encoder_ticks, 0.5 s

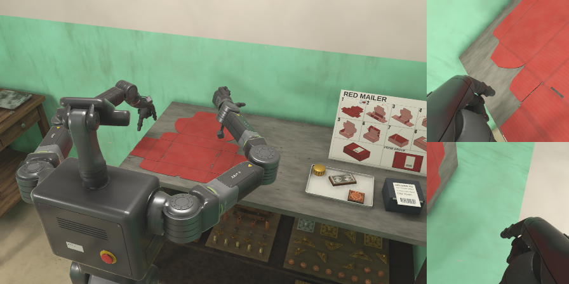R joints 86 28 -85 70 23 -22 -11, 763 -123 1107, 92 -26 -31, 30 95 12, 72, tips 15 -12 123, 16 105 124, 6 44 75, -10 40 66, -22 39 60. L joints 85 25 -80 42 78 -61 7, 695 249 955, -12 2 -99, -98 18 12, 72, tips 15 12 123, 16 -106 124, 6 -44 74, -10 -40 66, -21 -39 60. Torso joints 316. Base. Camera -594 -537 1944, 75 28 -60, 33 -94 -3
3024,2371,1084,2847,2311,1793,1927,72,15,-12,123,16,105,124,6,44,75,-10,40,66,-22,39,60,3015,2336,1135,2529,2930,1359,2128,72,15,12,123,16,-106,124,6,-44,74,-10,-40,66,-21,-39,60,316,0,0,2048

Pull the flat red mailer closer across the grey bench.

3028,2333,1095,2728,2631,1616,2083,72,15,-12,123,16,106,124,6,44,75,-11,40,66,-22,39,60,3013,2334,1135,2526,2931,1360,2126,71,15,12,123,16,-106,124,6,-44,75,-10,-41,66,-21,-39,60,317,0,0,2048
